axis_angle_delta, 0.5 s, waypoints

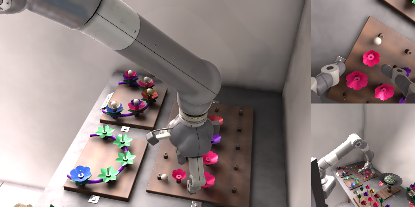R 530 -354 866, 1 5 -100, 33 94 5, 68, tips 0 -47 176, 30 125 157, 0 45 178, -30 123 158. Base. Camera 125 -850 1565, 43 67 -61, 84 -54 0

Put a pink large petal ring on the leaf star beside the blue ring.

position: 3.8 -2.5 -1.4; rotation: -0.11 -0.11 0.99 3.6; gripper: 6.9; thumb: 0.0 0.0 0.0; index: 0.0 -0.1 0.0; middle: 0.0 0.0 0.0; ring: 0.0 0.2 -0.2
base: 0.0 0.0 0.0
